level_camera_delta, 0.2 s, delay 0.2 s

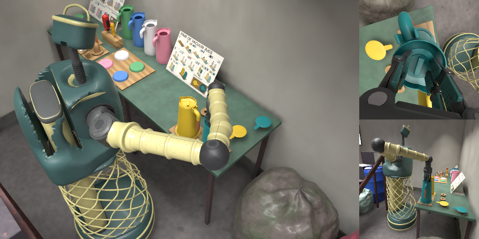R 161 1398 1226, 0 100 1, -98 0 -19, 37. Base. Camera 1665, -1 75 66, 100 1 0

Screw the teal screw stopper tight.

R500499500500481500507 B500500500
